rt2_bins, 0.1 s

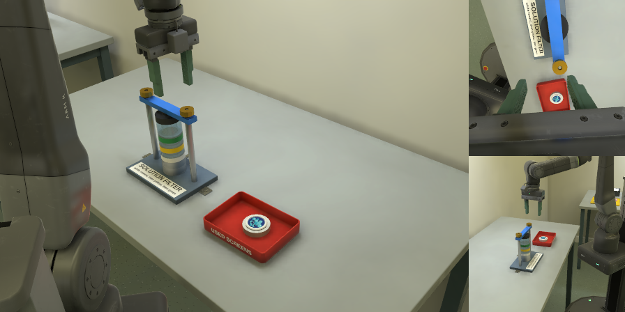R 449 -183 264, 0 0 -100, 55 -84 1, 60. Camera -444 -193 668, 83 -10 -55, -14 -99 -4

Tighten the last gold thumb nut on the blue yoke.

0 126 131 131 128 128 128 116
